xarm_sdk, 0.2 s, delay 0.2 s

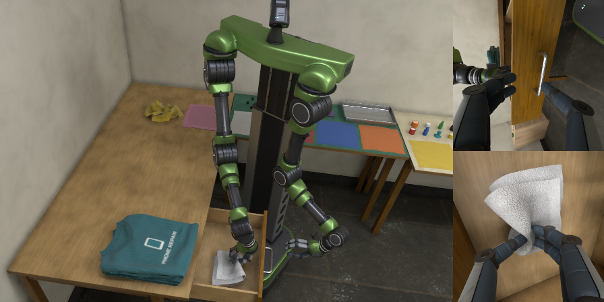R 398 170 681, 17 -28 -95, 49 -81 32, 5, tips 0 -9 142, 12 13 146, -12 13 146. L 228 336 724, 48 -81 -34, -18 29 -94, 40, tips 0 29 146, 12 -28 146, -12 -28 146. Base. Camera 1186 646 2113, -61 -45 -65, -62 78 5
right.set_servo_cartesian([397.6, 170.1, 680.6, 161.1, -0.1, 30.9])
right.set_gripper_position(37)
right.move_thumb(0.0, -9.3, 142.0)
right.move_index(11.5, 13.2, 146.2)
right.move_middle(-11.5, 13.4, 146.0)
left.set_servo_cartesian([228.4, 336.5, 724.5, -110.0, -0.2, -149.0])
left.set_gripper_position(266)
left.move_thumb(0.0, 28.9, 145.7)
left.move_index(11.5, -27.7, 146.5)
left.move_middle(-11.5, -27.7, 146.5)
base.move(0.0, 0.0, 0.0)

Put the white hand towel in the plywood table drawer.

right.set_servo_cartesian([389.3, 182.8, 658.8, 166.4, 0.3, 30.8])
right.set_gripper_position(0)
right.move_thumb(0.0, 7.3, 133.8)
right.move_index(11.5, -4.3, 138.1)
right.move_middle(-11.5, -2.8, 138.7)
left.set_servo_cartesian([228.3, 336.5, 724.5, -110.0, -0.2, -149.0])
left.set_gripper_position(268)
left.move_thumb(0.0, 28.6, 145.7)
left.move_index(11.5, -27.9, 146.4)
left.move_middle(-11.5, -27.6, 146.5)
base.move(-0.2, 0.1, 0.0)
